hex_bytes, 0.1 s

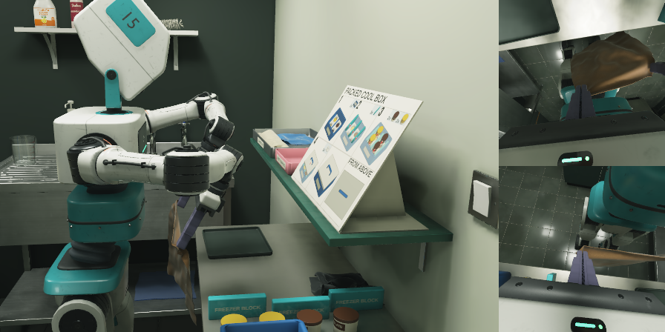R -171 500 1169, -47 88 -6, -14 -1 99, 2. L -200 456 1374, -47 88 -7, 14 -1 -99, 2. Base. Camera 673, 0 24 97, 100 -1 0

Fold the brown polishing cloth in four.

7BB80388F800800800FFF84D80089A800800800FFF800800800
